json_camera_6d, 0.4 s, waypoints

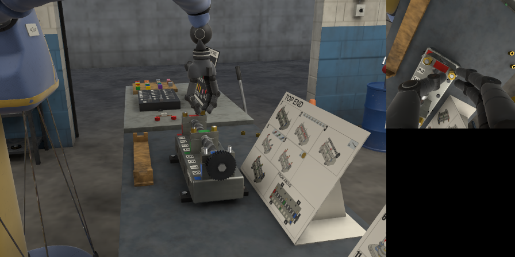R 34 -76 1271, 3 95 32, 78 -22 58, 18, tips 0 -21 176, 15 20 178, -15 20 178. Base. Camera 513, -2 -95 -31
{"arm": {"position": [0.034, -0.076, 1.271], "rotation": [-0.621, -0.234, 0.748, 0.783, -0.216, 0.583], "gripper": 0.018, "thumb": [0.000, -0.021, 0.176], "index": [0.015, 0.020, 0.178], "middle": [-0.015, 0.020, 0.178]}, "base": [0.000, 0.000, 0.000]}

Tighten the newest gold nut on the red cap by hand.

{"arm": {"position": [0.035, -0.076, 1.270], "rotation": [-0.992, -0.014, 0.129, 0.126, -0.325, 0.937], "gripper": 0.018, "thumb": [0.000, -0.021, 0.176], "index": [0.015, 0.021, 0.178], "middle": [-0.015, 0.020, 0.178]}, "base": [0.000, 0.000, 0.000]}
